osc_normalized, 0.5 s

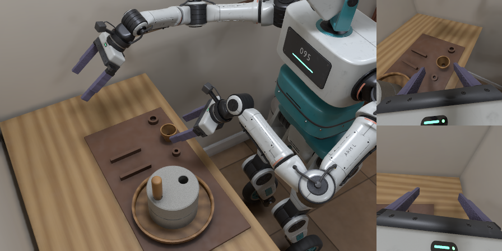R 762 -287 1079, 74 -2 -67, -3 -100 0, 128. L 504 -91 950, 48 -52 -71, -74 -68 0, 93. Base. Camera 836 663 1869, -29 -61 -74, -91 41 2

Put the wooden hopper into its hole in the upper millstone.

[0.000, 0.000, 0.000, 0.000, 0.000, 0.000, -1.00, -0.003, -0.125, -0.097, -0.012, -0.004, -0.019, -0.46, 0.000, 0.000, 0.000]
